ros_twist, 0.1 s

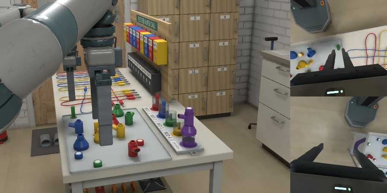R 445 -347 251, 0 0 -100, 0 100 0, 128. L 403 358 94, 1 0 -100, 0 100 0, 28. Base. Camera 379 -1044 540, 21 93 -31, 97 -23 -1

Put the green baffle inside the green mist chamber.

right_twist: {linear: {x: 0.000, y: 0.000, z: 0.000}, angular: {x: 0.00, y: 0.00, z: 0.00}}
right_gripper: {position: 0.128}
left_twist: {linear: {x: 0.007, y: -0.006, z: -0.009}, angular: {x: 0.00, y: 0.00, z: 0.00}}
left_gripper: {position: 0.028}
cmd_vel: {linear: {x: 0.000, y: 0.000}, angular: {z: 0.00}}
